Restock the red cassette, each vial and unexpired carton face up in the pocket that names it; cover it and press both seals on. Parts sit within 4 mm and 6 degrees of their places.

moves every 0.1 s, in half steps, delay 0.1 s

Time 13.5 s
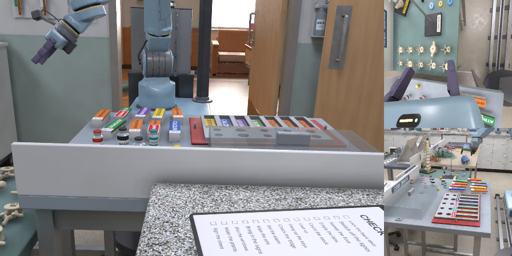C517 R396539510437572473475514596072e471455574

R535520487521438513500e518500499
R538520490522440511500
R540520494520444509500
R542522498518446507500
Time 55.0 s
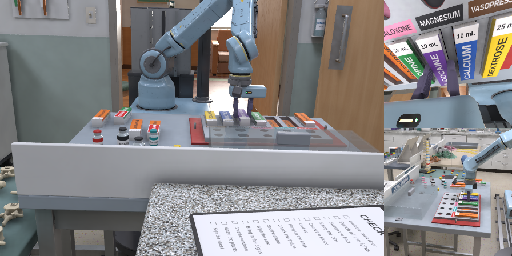C517 R537577520501600500400501498029e538480587

R500510500
hold
hold
R500500500
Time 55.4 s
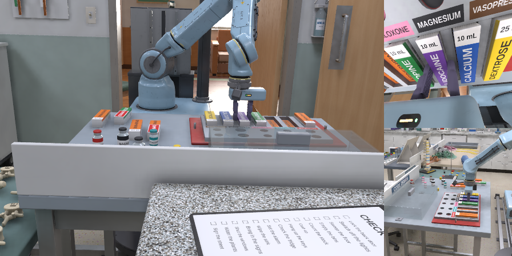C517 R537578520501600500400501498029e539480587

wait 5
R500500500500500500510
R500500500500500500504
hold
hold
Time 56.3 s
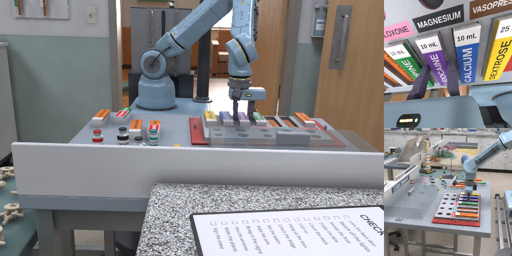C517 R537578520501600500400501498033e539480587

hold
R498498500
R496486500
R494468500
R476456501
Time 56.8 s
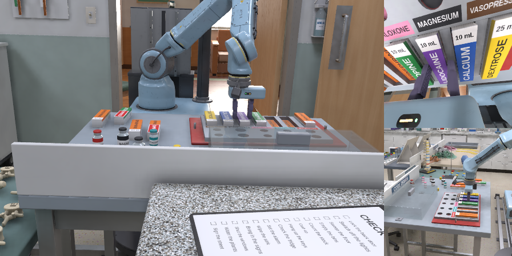C517 R537576520501600500400501498033e538480587

R442454502
R414460502
R398474504500502502500
R394488504
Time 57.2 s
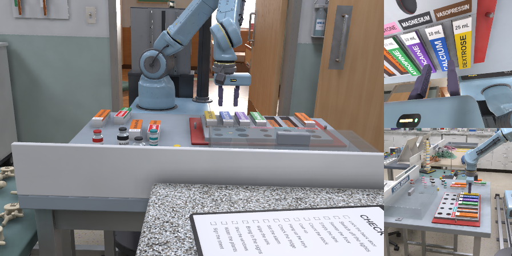C517 R523567520501600499400501498033e531472588

R394496504
R392498504
R392500502500502500500e461486468
R392500502e463490466
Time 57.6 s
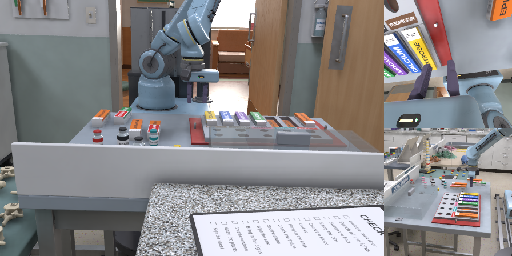C517 R499566521501600499400501499033e521467584

R392500504
R394500506
R392500504500502500500
R392500504
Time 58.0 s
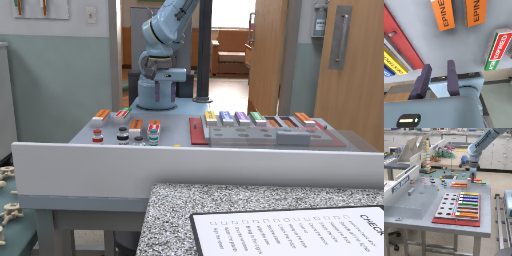C517 R476566522501600499400501499033e511464576

R392500502
R392502502500502502500
R394504504
R396510504
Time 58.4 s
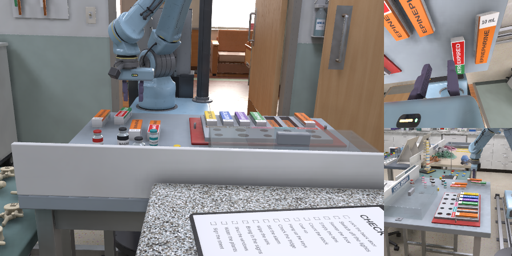C517 R452567522500600499400500501033e500464566

R400518502e446520442
R416524503500502500500
R446530502
R472526501
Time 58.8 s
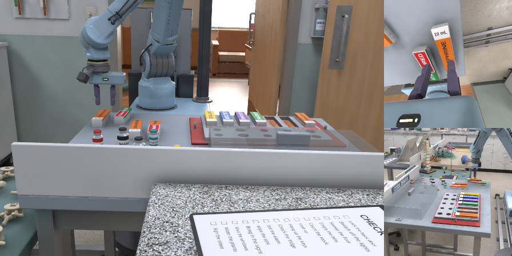C517 R432571523500600499400500502033e488467555

R488516500
hold
hold
hold
R502500500500500500508
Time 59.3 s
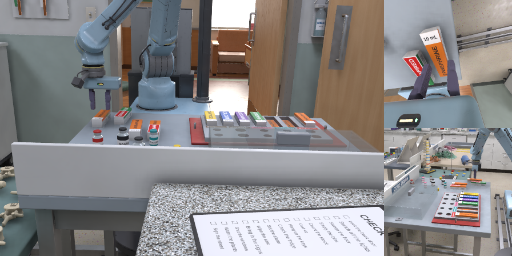C517 R429574523500600499400500502033e484469551

hold
R500500500
hold
R500506500
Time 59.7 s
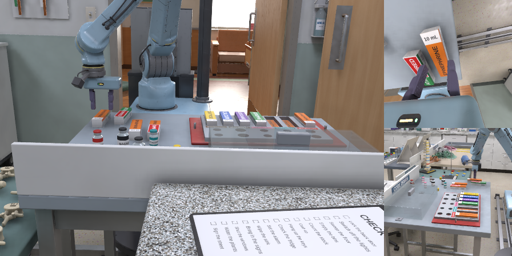C517 R429574523500600499400500502041e485469551

R502518500
R502528500
R500530500
R502524500
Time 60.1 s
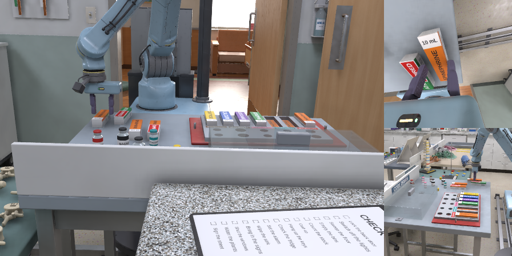C517 R430578523500600499400500502041e484471549

hold
hold
hold
R500500500500500500487
hold
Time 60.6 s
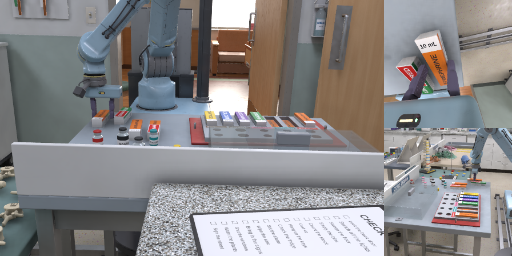C517 R430580523500600499400500502041e483472547

hold
hold
hold
hold
R500490500
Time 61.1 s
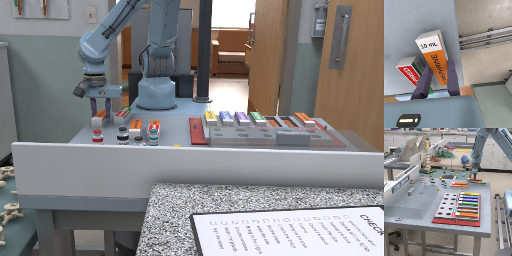C517 R430580523500600499400500502030e483472547

R502468500
R518448501
R546436500
R576442499
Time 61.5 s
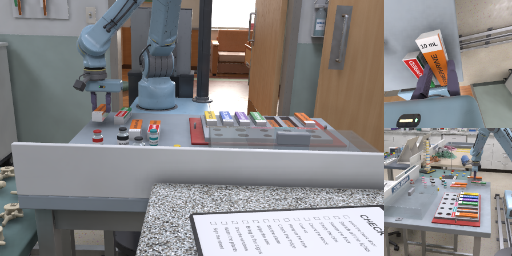C517 R431574523500600499400500502030e485469551

R598460498
R606478498500498500500e566486559
R612488497e564494555
R610496499
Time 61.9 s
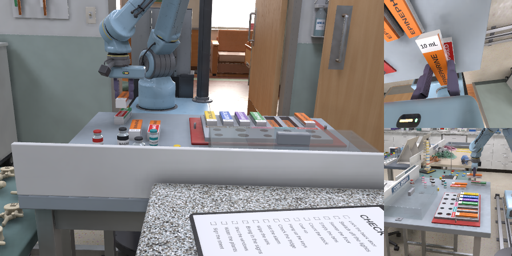C517 R451565523500600499400500501030e498463566

R610500499
R610500499
R610500497500498500500
R608500498
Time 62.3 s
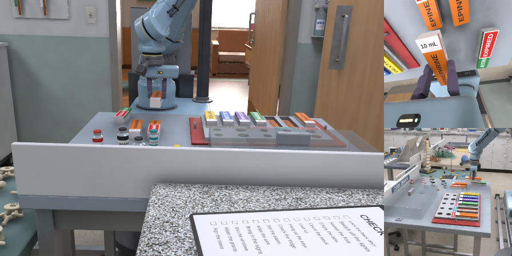C517 R476564522500600499400500501030e510463577

R612502499
R612500497
R608500496
R612500499500498500500
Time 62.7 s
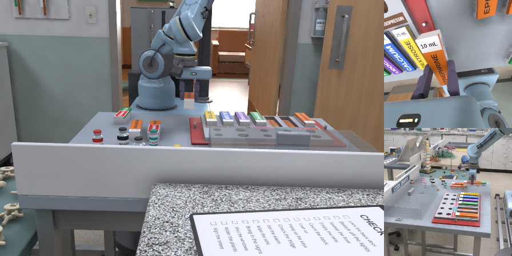C517 R500564522500600499400500500030e520466585

R610502499e545524526
R610500499500498498500e545526522
R610500499
R610500499
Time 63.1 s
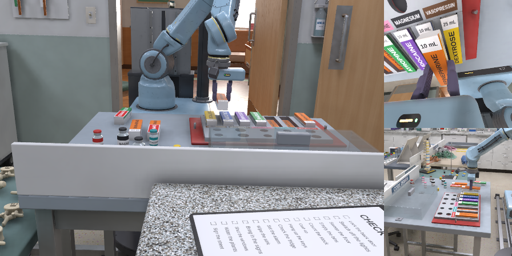C517 R524564522500600499400500499030e530471591

R610502497
R612504497
R612506499500498500500
R608510498
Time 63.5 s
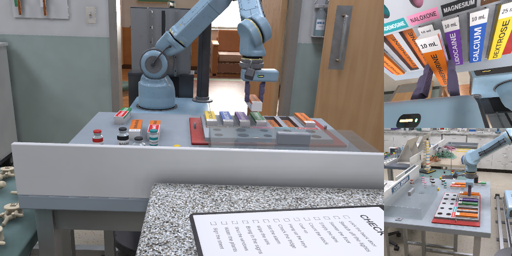C517 R549564521501600499400501499030e538477594

R600520498
R584530497
R552538498
R520532499
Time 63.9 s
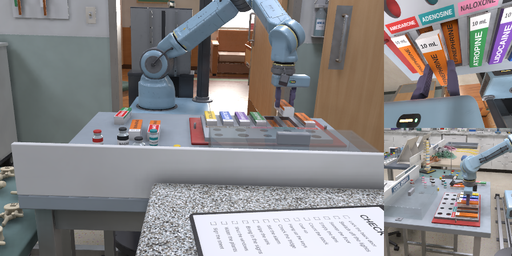C517 R571569521500600500400500498030e546486593

R506518500
hold
hold
hold
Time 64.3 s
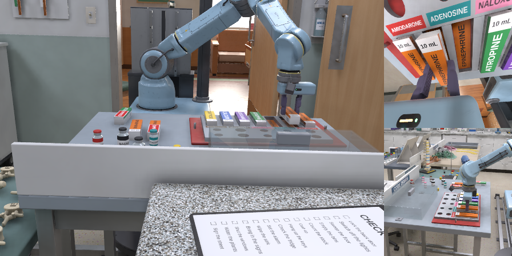C517 R574573521500600500400500498030e548490592

R500500498
R500504498500500498500
R500508500
R498508500
R500508500
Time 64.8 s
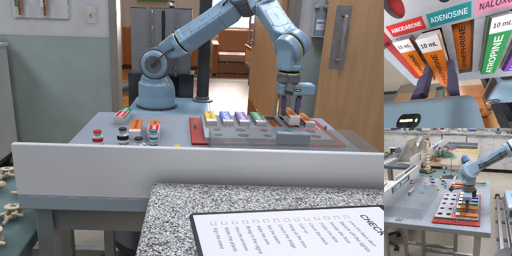C517 R574574521501600500400501498030e548490592

R500510500
R500510500
R500510500
R500510500
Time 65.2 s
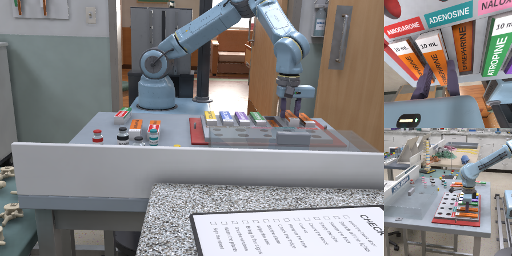C517 R574576521501600500400501498030e549491591

R500510500
R500508500
hold
R500500500
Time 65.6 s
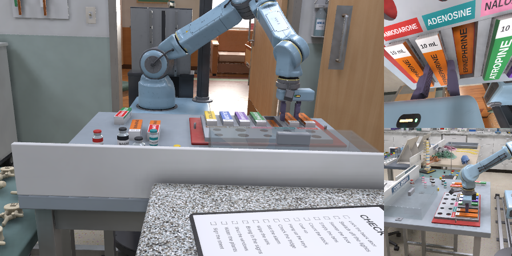C517 R574578521501600500400501498030e550492591

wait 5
R500500500500500500504
hold
hold
R498498500
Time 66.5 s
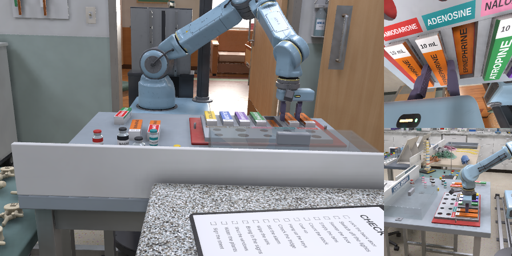C517 R574578521501600500400501498034e550492591

R496496500
R496480500
R492462498
R466454493
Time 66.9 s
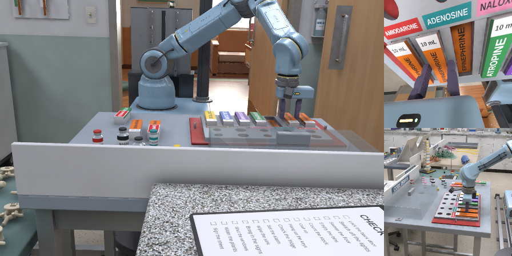C517 R573575521501600500400501498034e549490591

R435456485500498500500
R411468482
R399480480
R397490478
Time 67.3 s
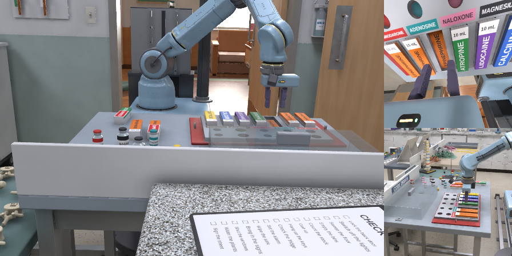C517 R558567518502600499400502497034e542482591

R397496478
R397498480500498502500
R395498478
R399500478e473488469
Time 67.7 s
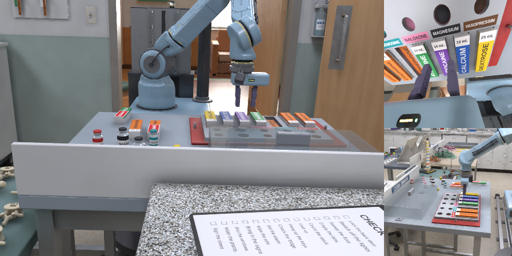C517 R535566513501600499400501496034e535476586

R399500478e473490467
R397500478500498500500e468490463
R395500478
R397500478
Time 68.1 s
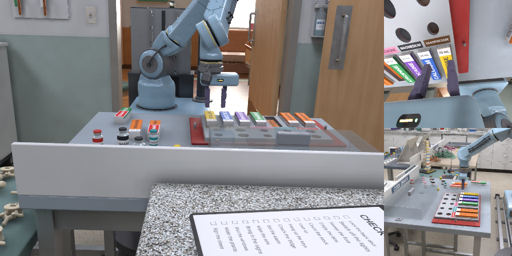C517 R512566508501600499400501495034e528474578

R399500480
R397500480
R397500478500498502500
R397502478
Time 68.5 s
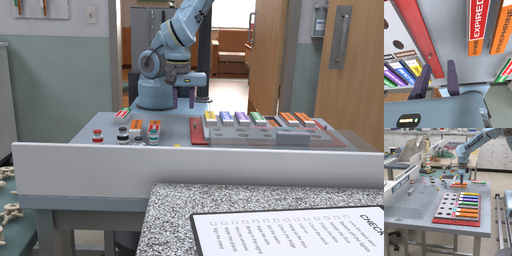C517 R489566503501600499400501495034e519472568

R399506478
R401514478500500500500
R407520480e460520442
R431528485
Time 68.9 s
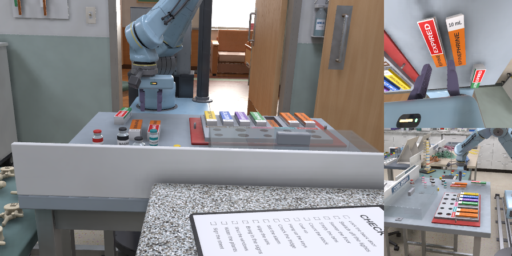C517 R468568498500600499400500494034e509474557

R460532492
R482522497
hold
hold
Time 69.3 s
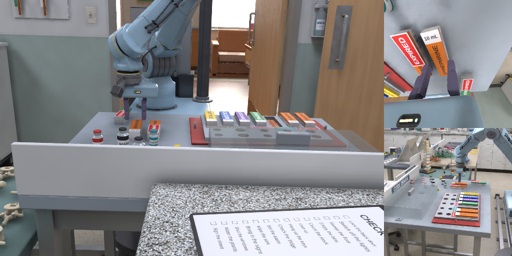C517 R459573497500600499400500494034e504478548

hold
R500500500500500500504
hold
R500506500
R502518498
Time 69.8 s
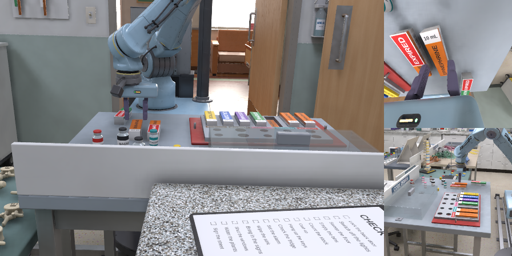C517 R459573497500600499400500494038e504478548

R502528498
R502530498
R502526500
hold
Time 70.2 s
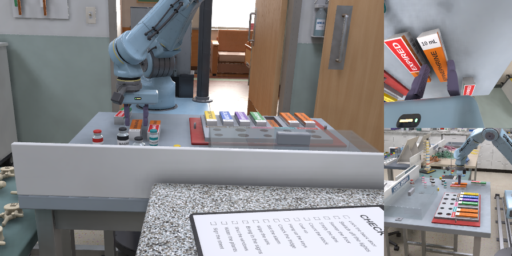C517 R460578496500600499400500494038e504480546

hold
hold
hold
R500500500500500500491
hold
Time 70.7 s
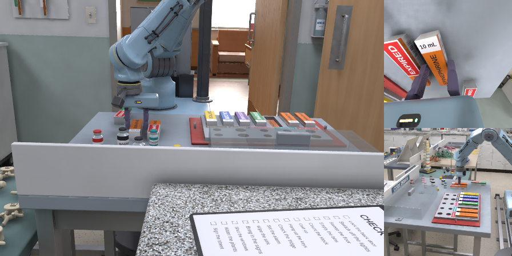C517 R460580496500600499400500494038e505481545

hold
hold
R502492500500500500497
R502472500
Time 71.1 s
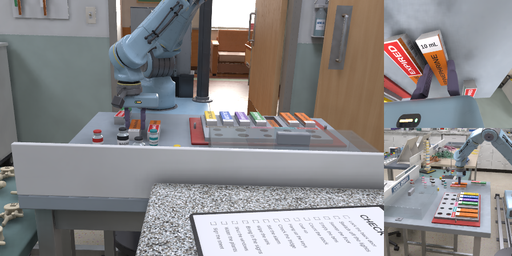C517 R460580496500600499400500494030e505481545

R514452505
R542438510500500500496
R569440515500500500509
R587458522
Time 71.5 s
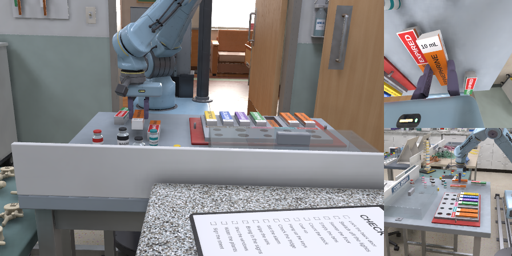C517 R464571497500600499400500494029e506476552

R599476524500502500500
R607488524e550494558
R605494524
R607498524
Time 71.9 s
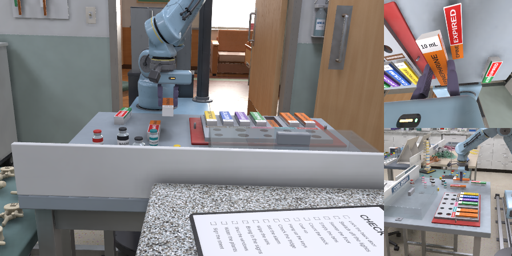C517 R485564502500600499400500495029e516471566

R605500524500502500500
R605500524
R605500524
R605500524
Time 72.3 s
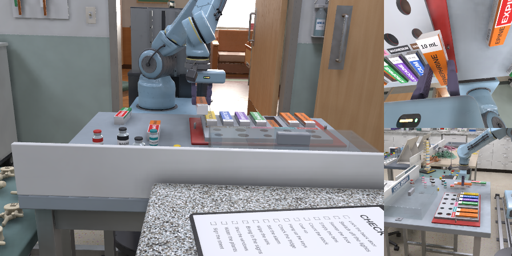C517 R508564508500600499400500496029e525472577

R605502524500502498500
R607500524
R607502524e539522534
R607506524
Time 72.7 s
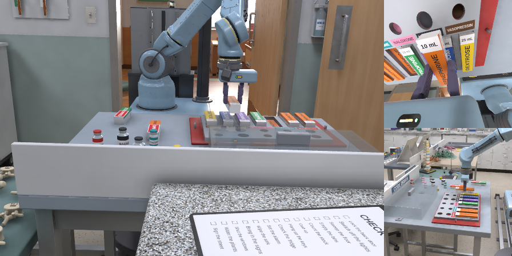C517 R531564514501600499400501497029e532474586

R605512524
R597518522500502500500
R581528519
R552538512
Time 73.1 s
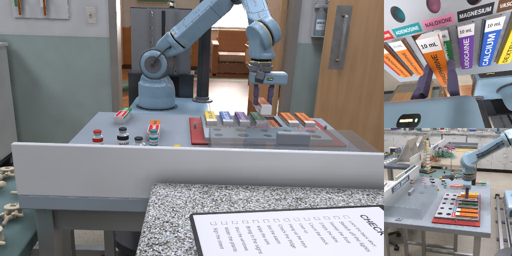C517 R554566519501600499400501497029e540480591

R522534505
R506518500
hold
hold
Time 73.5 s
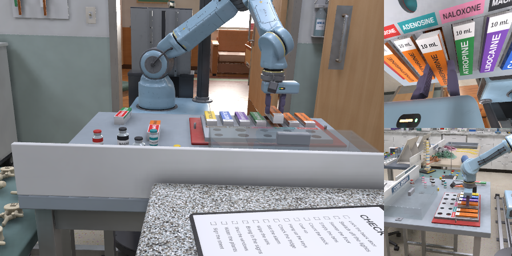C517 R562573521501600499400501497029e544485592

hold
R500502500
R500506500
R500508500
R498510498
